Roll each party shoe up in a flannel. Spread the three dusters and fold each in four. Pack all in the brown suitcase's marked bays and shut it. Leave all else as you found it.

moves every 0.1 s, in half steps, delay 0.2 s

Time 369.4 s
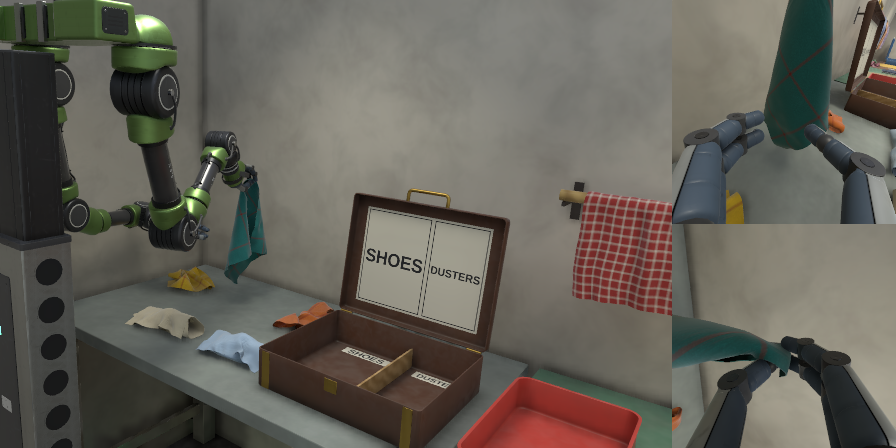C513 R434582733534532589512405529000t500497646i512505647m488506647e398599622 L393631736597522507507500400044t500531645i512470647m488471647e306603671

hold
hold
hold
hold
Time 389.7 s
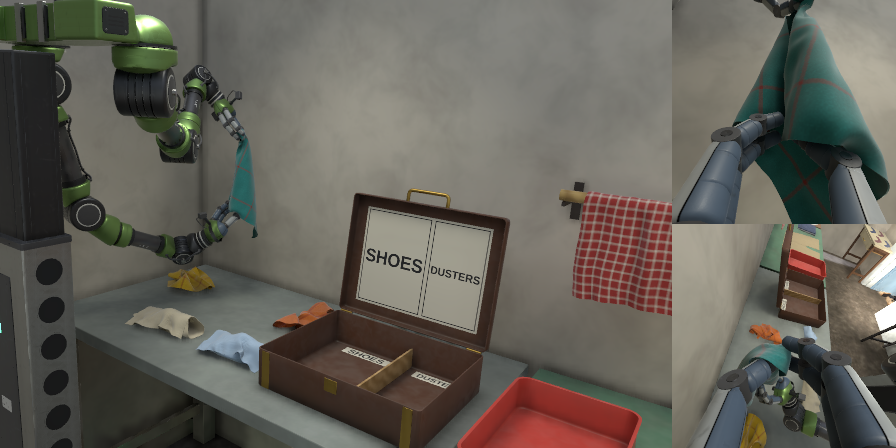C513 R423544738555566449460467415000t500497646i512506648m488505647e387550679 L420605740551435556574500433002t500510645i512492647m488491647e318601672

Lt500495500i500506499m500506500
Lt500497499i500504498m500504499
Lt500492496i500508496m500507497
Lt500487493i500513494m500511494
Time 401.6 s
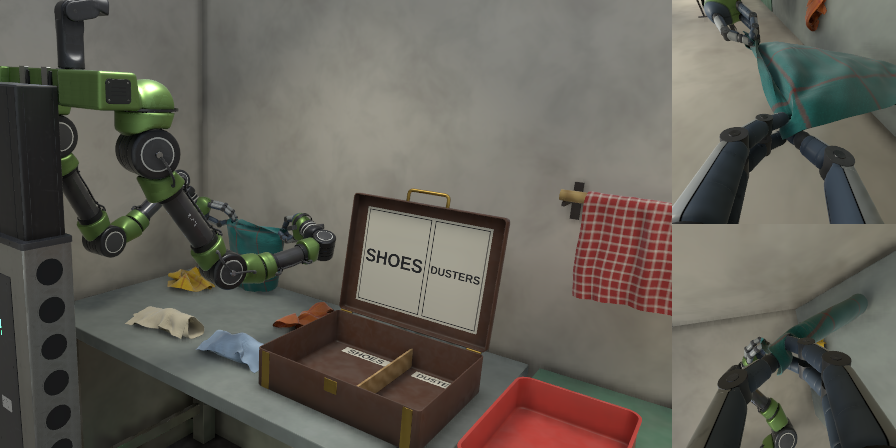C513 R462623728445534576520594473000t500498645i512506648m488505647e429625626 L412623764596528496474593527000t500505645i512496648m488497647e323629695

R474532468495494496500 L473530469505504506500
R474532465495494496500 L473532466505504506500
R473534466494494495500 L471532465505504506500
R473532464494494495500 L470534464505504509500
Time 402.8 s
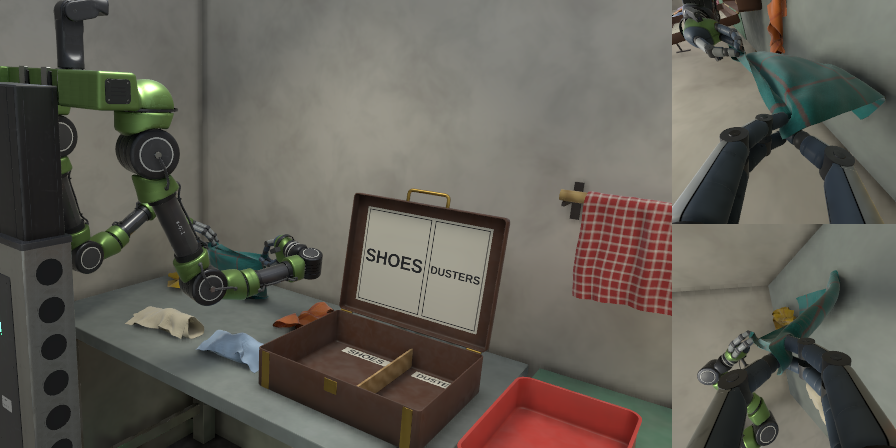C513 R449641711440545566530589466000t500498645i512506648m488505647e418632615 L399642747591541492465586538000t500505645i512496648m488497647e312636676

R474538462494494495500 L473538464507506508500
R474538465495494494500 L473538464507506508500
R474538465495494494500 L473538464507506508500
R474538465495494494500 L473540464505506506500
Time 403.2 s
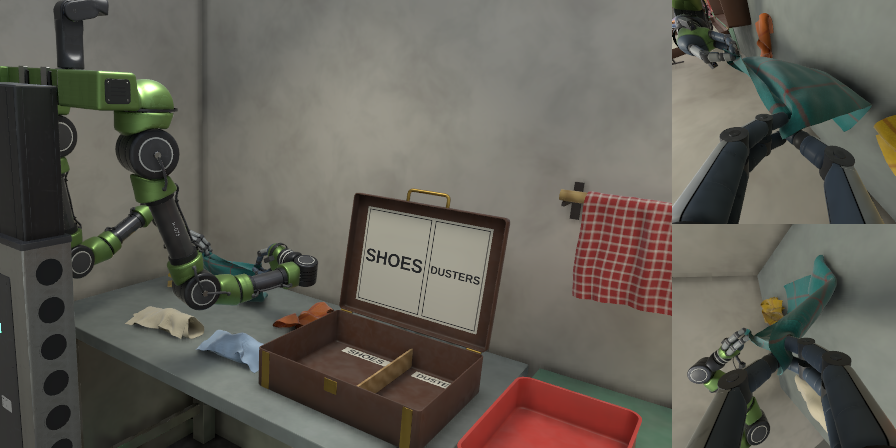C513 R444649704439549562534587465000t500498645i512506648m488505647e414634612 L394649740589544490463583542000t500505645i512496648m488497647e308638669

R474538465494494495500 L474540465505504506500
R474538465494494495500 L473538466505504506500
R474538465494494495500 L473536466507504508500
R474538465495494494500 L473536466507506508500
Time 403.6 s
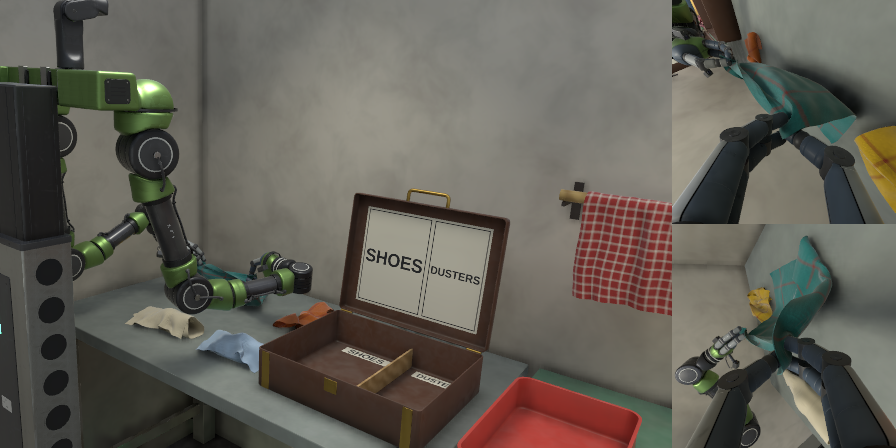C513 R440656698439553559539585463000t500498645i512506648m488505647e410636608 L390656734587548489461580546000t500505645i512496648m488497647e303639662

R476536466495496494500 L474538465505506509500
R476534466493496492500 L476536466507506511500
R477534467493496492500 L476536466506506512500
R477534467492496491500 L476534469507506513500
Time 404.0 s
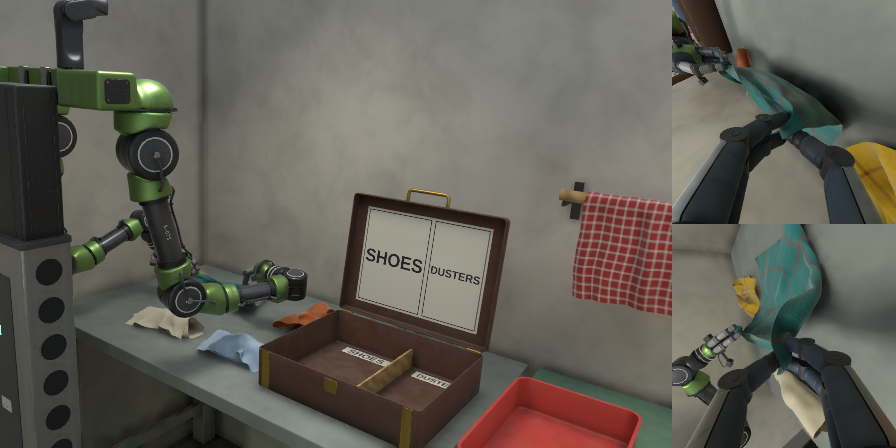C513 R435662692439557555543582462000t500498645i512506648m488505647e407637605 L385662728584553488459576550000t500505645i512496648m488497647e299639656

R476534469492496491500 L478532470506506515500
R478532470492498491500 L478532470506506515500
R478530470493498489500 L478532470506504515500
R479528471492498491500 L478530470506504512500
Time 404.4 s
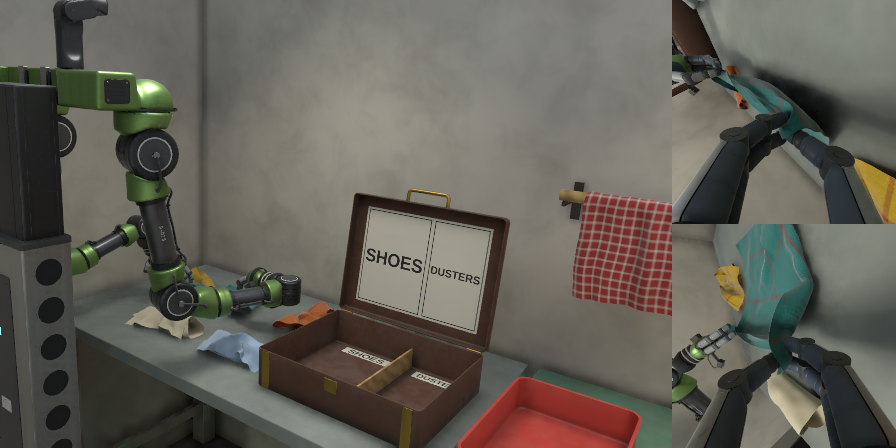C513 R431669687441563551547578459000t500498645i512506648m488505647e402638602 L381669723579560488455571554000t500505645i512495648m488497647e296638651

R479528471493498492500 L478528470504504511500
R479526471495498494500 L478524473504506508500
R479524471 L478524473505506506500
R481520473498500496500 L480520474
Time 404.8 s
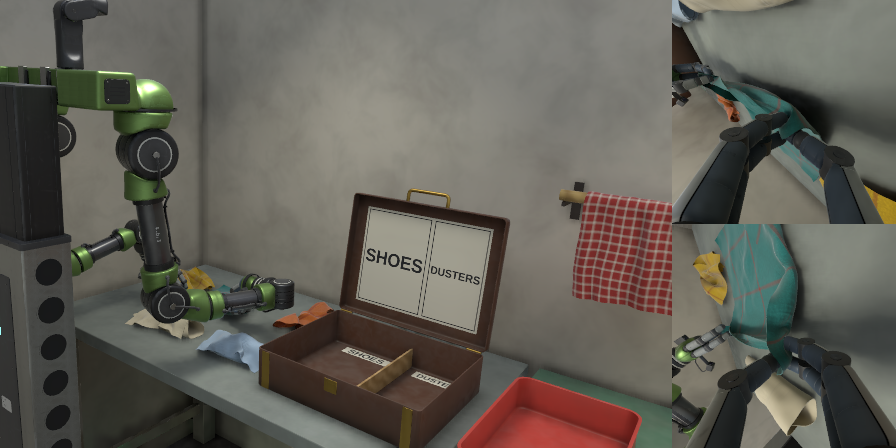C513 R428674682444568547552573456000t500498645i512506648m488505647e398638599 L378674718574566488451566558000t500505645i512495648m488497647e292638647

R481518473497500498500 L480520474505504504500
R482516474497500498500 L481516475
R484514475 L481514475503504502500
R484512478 L482512478
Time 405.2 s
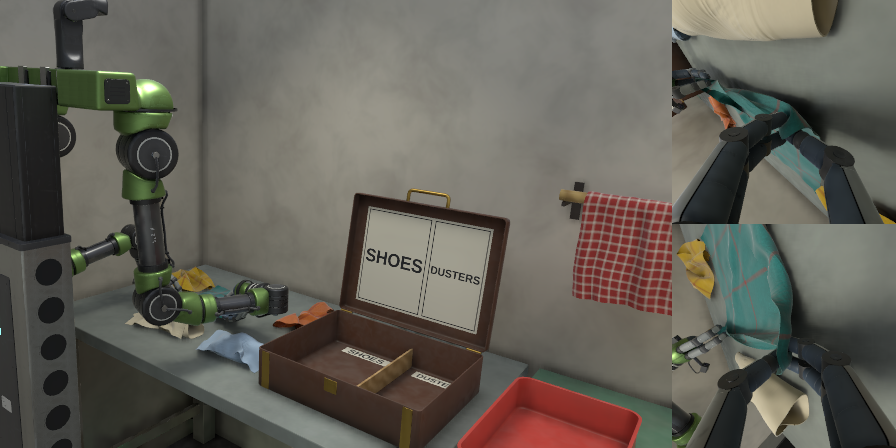C513 R424678677445570546554571455000t500498645i512506648m488505647e394639596 L375679713572568487451563561000t500505645i512495648m488497647e288637643

R486510479 L485510481502504501500
R489506484500500497500 L490508487
hold
L495500496
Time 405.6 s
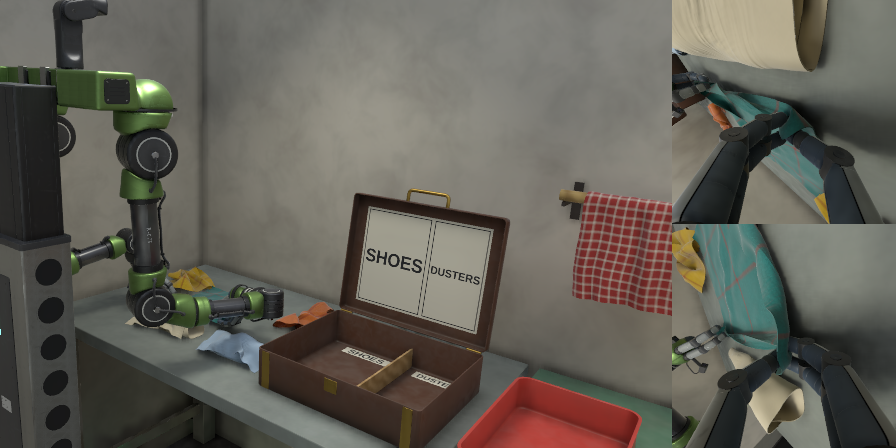C513 R421681674445571545554571455000t500498645i512506648m488505647e390639594 L372681709571569487451561562000t500505645i512495648m488497647e285636640

hold
L497498500
hold
L497498500503502500500
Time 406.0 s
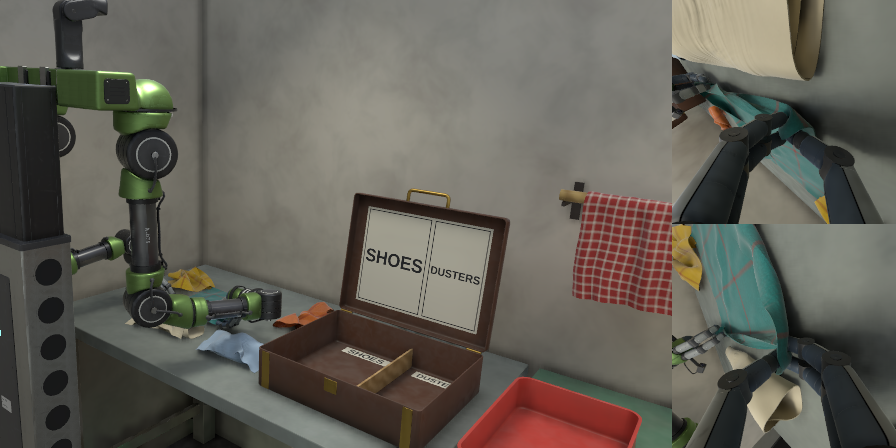C513 R421682672446571545555570454000t500498645i512506648m488505647e389639593 L371682709570570486452561563000t500505645i512495648m488497647e285635639

L498500499506506499500
L498500499511514499500
L500500500517522498500
L502498501522528497500
L503498500526532495500
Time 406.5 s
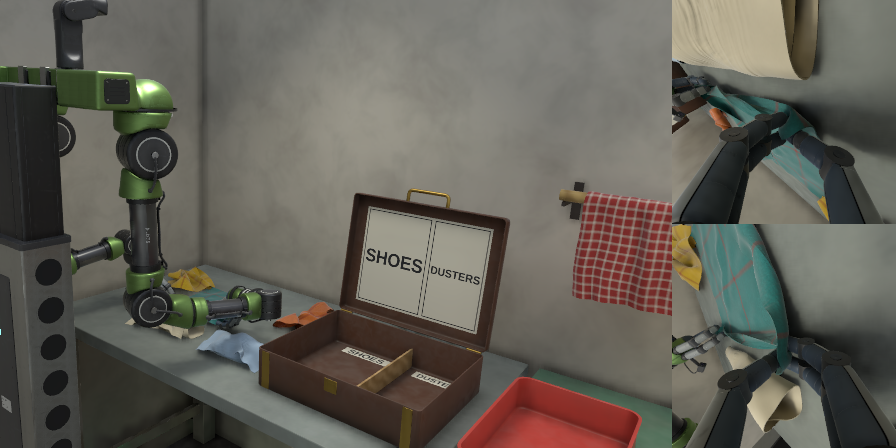C513 R421682672446571545555570454000t500498645i512506648m488505647e389639593 L371682709570570486454560566000t500505645i512495648m488497647e284635639

L503498500528534496500
L503498500528534496500
L503498500528534496500
L503500500528534494500
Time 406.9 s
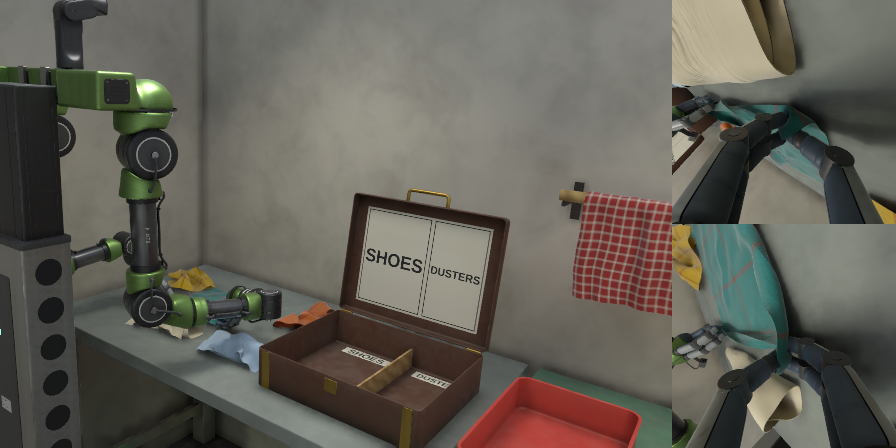C513 R421682672446571545555570454000t500498645i512506648m488505647e389639593 L372682708569571483469550581000t500505645i512495648m488497647e283635638

L501500498528534494500
L503500500528534494500
L502498501526532495500
L502498501522528497500
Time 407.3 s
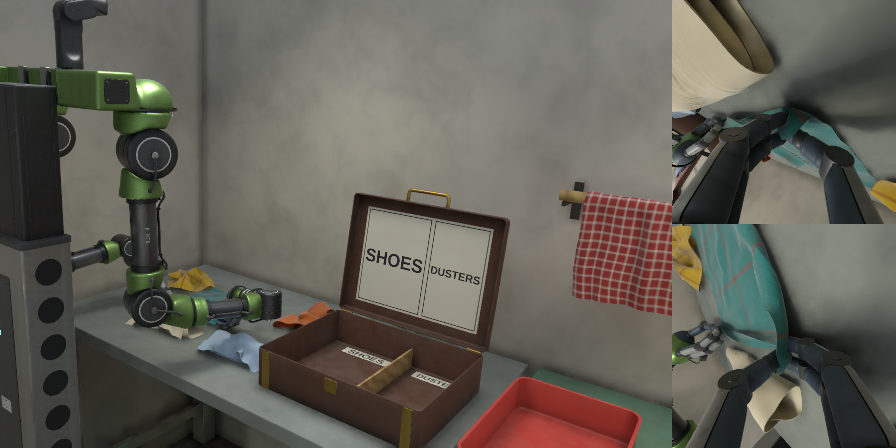C513 R421681673446571545555570454000t500498645i512506648m488505647e389639593 L373682708567572481488536592000t500505645i512495648m488497647e282634636

L500498500517520498500
L500498500511512499500
hold
hold
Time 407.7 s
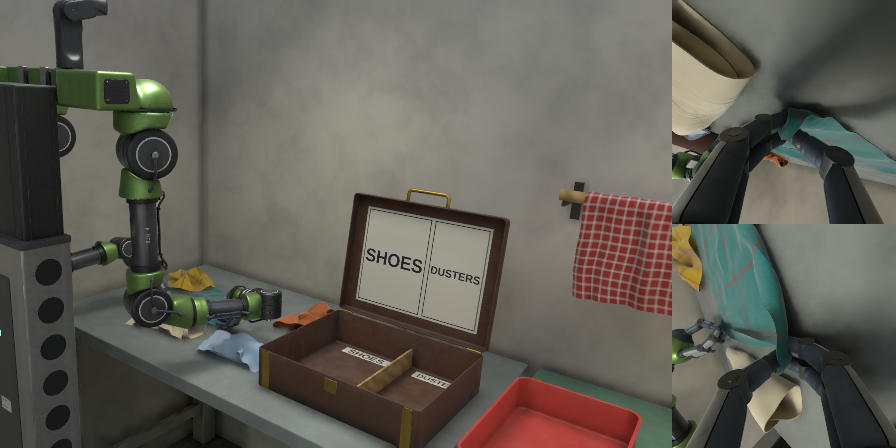C513 R421681673446571545555570454000t500498645i512506648m488505647e389639593 L373682708565573479505524597000t500505645i512495648m488497647e282634635

hold
Rt500513494i500488494m500490496 Lt500488494i500514493m500511495
Rt500503496i500496496m500498497 Lt500497497i500505496m500502497
Rt500488499i500508498m500509499 Lt500510500i500491498m500490499
Rt500484500i500514499m500515500 Lt500517501i500486499m500483500
Rt500479501i500516500m500517501 Lt500518501i500484498m500482500
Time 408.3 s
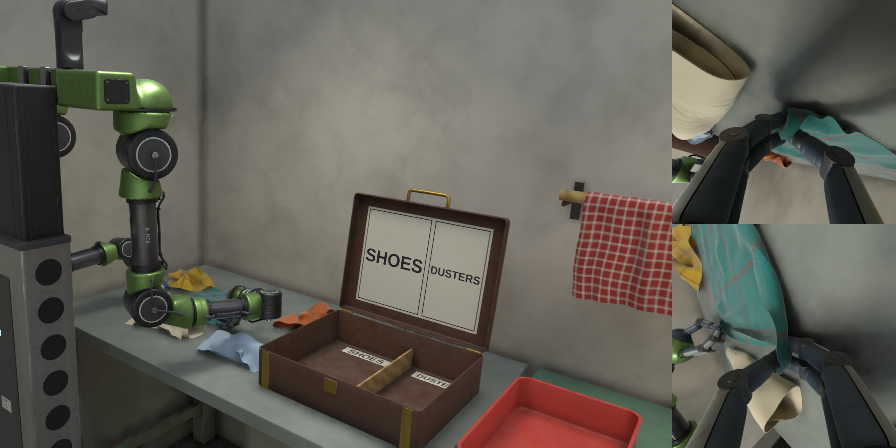C513 R421681673446571545555570454000t500498645i512506647m488505646e389639593 L373682709565573480507521597000t500505644i512495648m488496647e282634635

Rt500486501m500512501 Lt500512501i500488500m500488501
Rt500493500i500505500m500505500 Lt500504500i500494500m500495500
Rt500499500i500501500m500501500
hold
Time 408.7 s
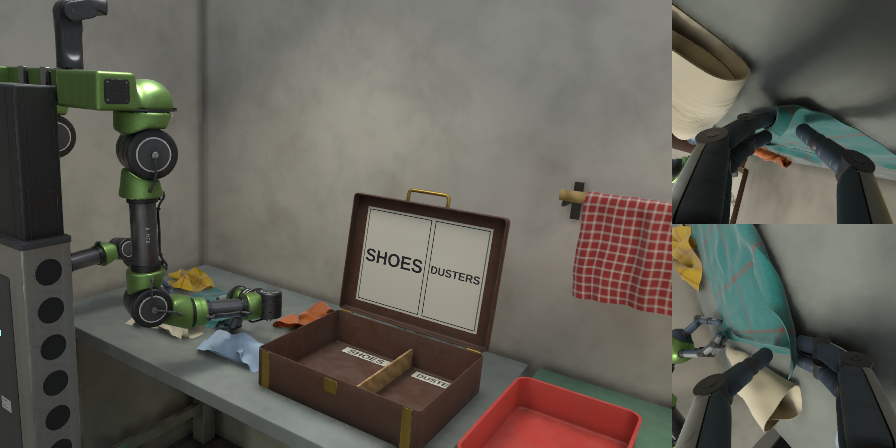C513 R421681672446571545555570454026t500478645i512521647m488521647e389639593 L373682709565573480507521598026t500522645i512479646m488479646e282634635

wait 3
R501500498 L496496499
R504500495 L489486501
R509498492 L478474506498498499500
R514496488 L466458512496494499500
R518496486 L461452515491488498500
R521496483 L471456518485478496500
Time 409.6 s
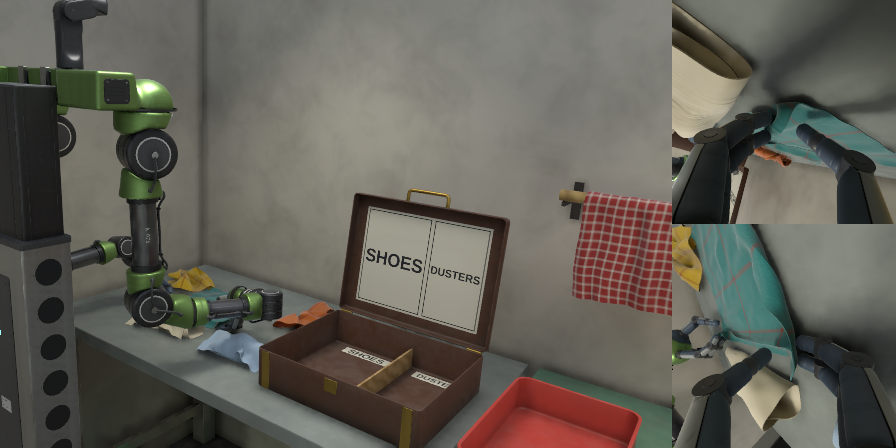C513 R422682672446571545555570454027t500478645i512521647m488522646e390639594 L372680709565573480507521597027t500522645i512479647m488479646e283634634

R521492483501502498500 L487466517479468494500
R519488485502502497500 L498476516476462494500
R519484489502504494500 L503482515474460495500
R515480491502504491500 L506488515474460495500
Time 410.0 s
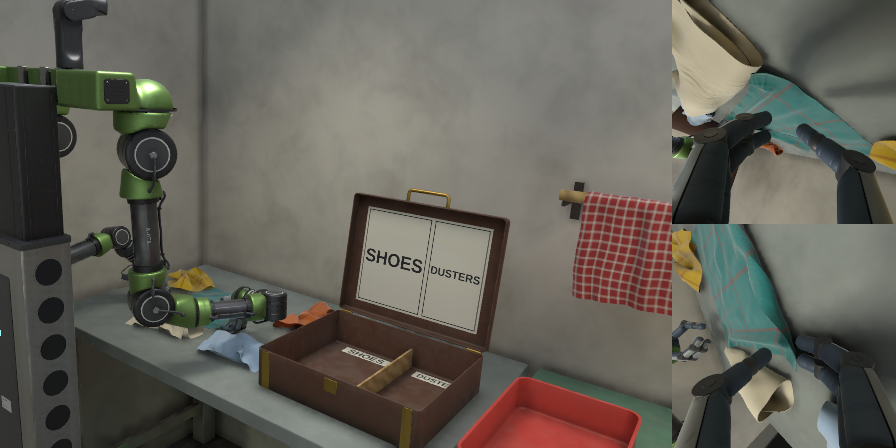C513 R425681669446571545555570454027t500478645i512521647m488522646e391639594 L367673712569570482496529596027t500522645i512479647m488479646e285633632

R513476493503506490500 L509488515474460495500
R512474494504508488500 L509490515475460493500
R511474496504508488500 L509488512475460493500
R508474496505508486500 L509488512475460493500
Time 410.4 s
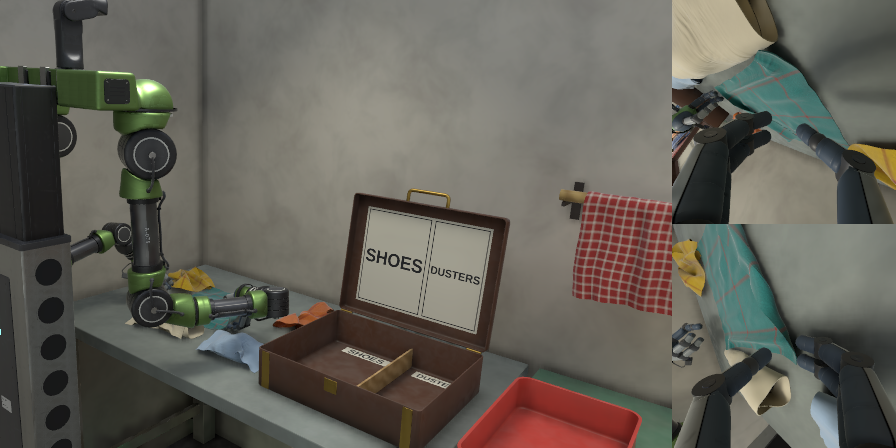C513 R428678668451573548557568454027t500478645i512521647m488522646e390639594 L368670715575566488475544586027t500522645i512479647m488479646e285634633

R507472498505508486500 L510488513475460496500
R507472498505508486500 L510488513475462496500
R508472499504508488500 L510490513475462493500
R508474499506508489500 L510490513475460493500
